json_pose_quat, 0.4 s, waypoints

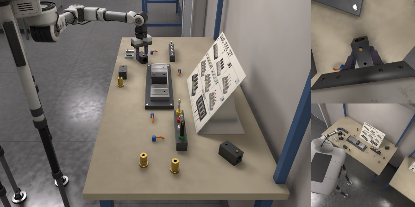R 733 75 889, 0 0 -100, -100 -6 0, 40. Base. Camera 159 -1310 1610, 35 74 -57, 90 -43 0
{"arm": {"position": [0.733, 0.075, 0.889], "rotation": [0.001, -0.729, 0.685, 0.000], "gripper": 0.040}, "base": [0.000, 0.000, 0.000]}

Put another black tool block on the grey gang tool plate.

{"arm": {"position": [0.733, 0.075, 0.903], "rotation": [0.002, -0.726, 0.688, 0.004], "gripper": 0.030}}
